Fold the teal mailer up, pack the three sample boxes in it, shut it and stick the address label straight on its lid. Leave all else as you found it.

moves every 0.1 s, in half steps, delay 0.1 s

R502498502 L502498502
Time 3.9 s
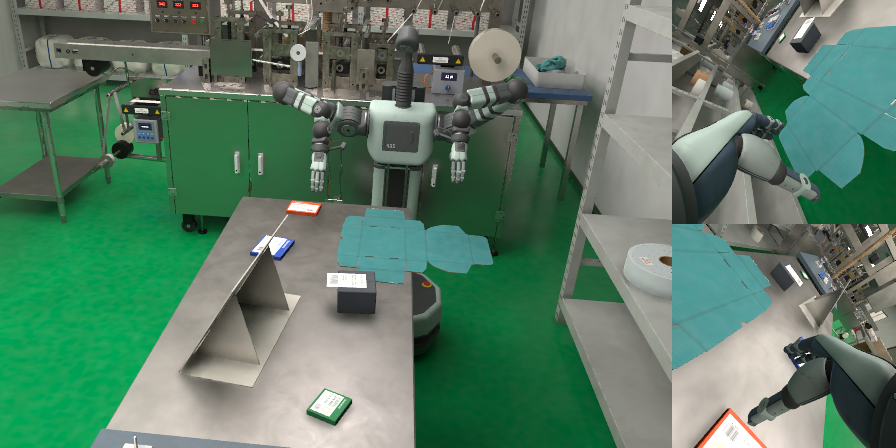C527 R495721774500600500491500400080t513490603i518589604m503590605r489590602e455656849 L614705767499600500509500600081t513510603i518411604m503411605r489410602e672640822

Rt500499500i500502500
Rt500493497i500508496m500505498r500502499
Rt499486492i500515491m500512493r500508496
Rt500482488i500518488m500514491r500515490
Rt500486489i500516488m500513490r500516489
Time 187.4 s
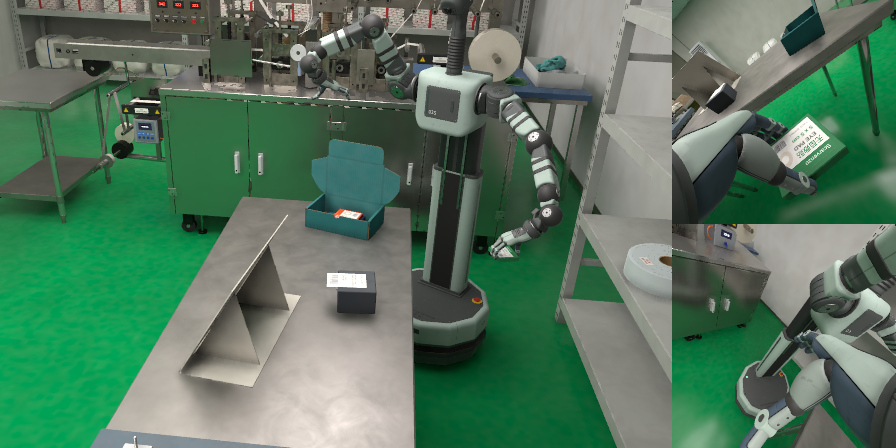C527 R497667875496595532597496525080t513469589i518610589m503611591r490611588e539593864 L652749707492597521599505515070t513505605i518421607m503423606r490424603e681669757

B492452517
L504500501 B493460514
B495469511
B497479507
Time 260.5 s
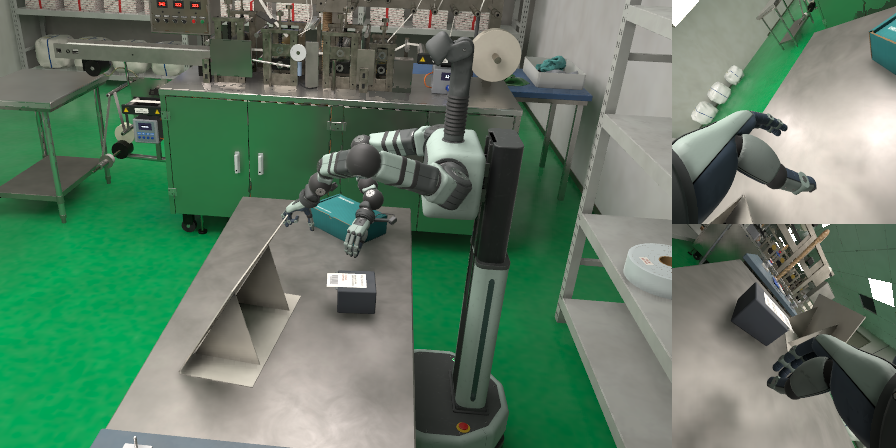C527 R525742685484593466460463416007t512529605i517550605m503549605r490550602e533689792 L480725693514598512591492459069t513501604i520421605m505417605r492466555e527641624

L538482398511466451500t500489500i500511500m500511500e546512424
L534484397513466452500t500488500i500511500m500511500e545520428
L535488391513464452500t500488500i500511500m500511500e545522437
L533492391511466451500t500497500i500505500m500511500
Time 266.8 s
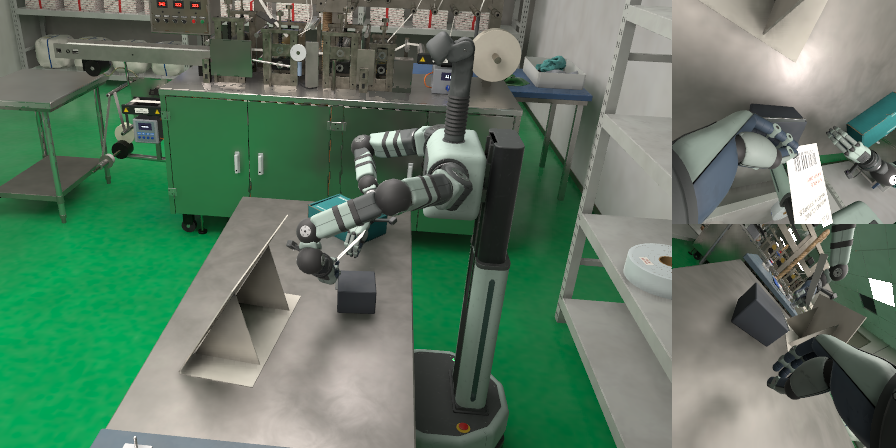C527 R525742685484593467460463416007t512529605i517550605m503549605r490550602e533689792 L509718627540500591500400500000t513463604i519456605m505457605r491465548e543654597

hold
hold
hold
R517488551500488500500t500504500i500497500m500496500r500497500 L500500543502494511500e545516463
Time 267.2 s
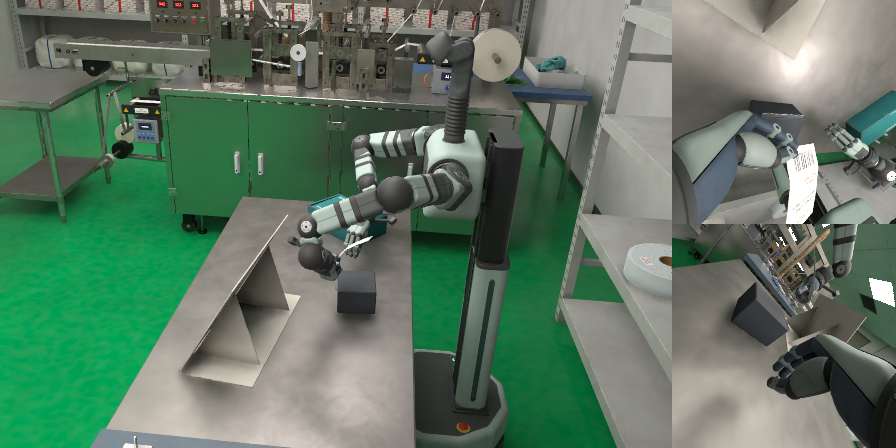C527 R525742685484593467460463416007t512529605i517550605m503549605r490550602e533689792 L509717627541500591500400500000t513463604i519456605m505457605r491465549e544652597

R533476600500478500500t500506500i500495500m500495500r500495500 L497500585503488523500e583540435
R537462625500474500500t500506500i500495500m500495500 L494494607503484531500t500496498i500503499
R534454621498472500500t500505500i500495500m500495500r500495500 L492492605502482529500t500495498
R525448614498472500500t501505498i500497499m500498499r500496500 L487496604502480529500t501493497i499504498m500503498r500500499
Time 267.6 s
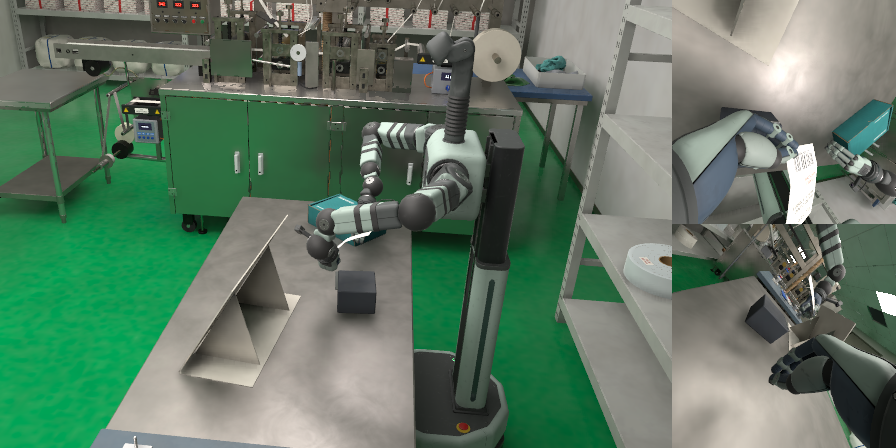C527 R530737704488593465472463411000t512535605i518545606m503544605r490546602e543682809 L507717644533504594516401499000t513462604i520456605m505457605r491464549e557658587

R518440611500472500500t502515494i499491497m500495498 L485500603504480530500t501492497i499504498m499504498
R514432610500472498500t502515494 L486500606505482530500t501491497i499505498m499505498
R510426607500472498500t501507497i500495498m500498499 L490498605506482528500t501490496m499505497r500499499
R503420603500472498500t501503499i500497499m500499500 L492498605504480528500t501490496i498505498
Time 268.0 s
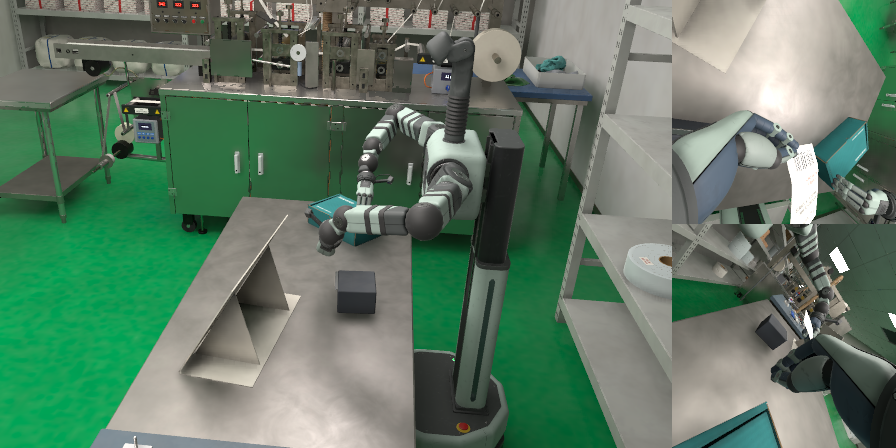C527 R534724727496593462491462408000t512538604i517544606m503542605r490542602e565669826 L503717665519507598536407500000t513462604i520457605m505457605r491464548e561664585

R495416601500472500500i500497499 L490500605504480530500
R486416599502472500500 L489500604504482530500m500504498
R473418599502470498500i500497499e504478499 L488502606506482528500
R456430595500472498500 L489502604506482528500
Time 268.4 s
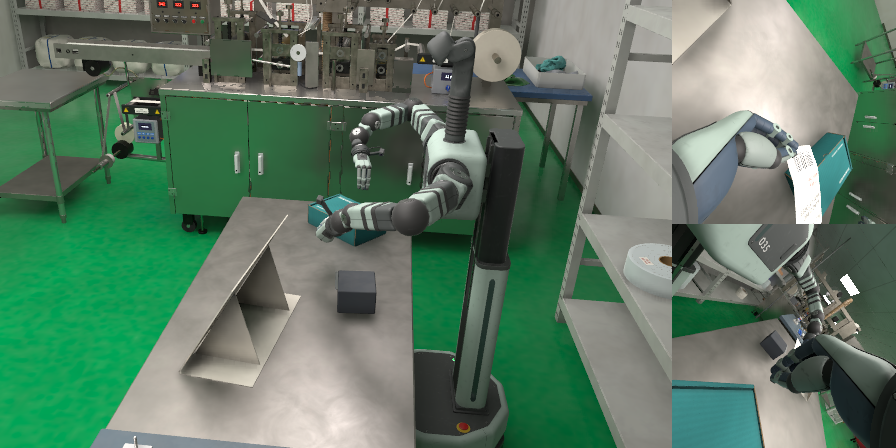C527 R532707749503593463510463408000t512537604i518544606m503542605r490542602e580663831 L500717687504508600554416504000t512461603i520457605m504457604r491464547e553663589

R438446591500472498500 L489502604504482528500
R421482576500472498500 L490500605504482530500
R407520559500470498500 L492500607504480530500e414538591
R406560536500472500500e366442404 L490500605506480528500
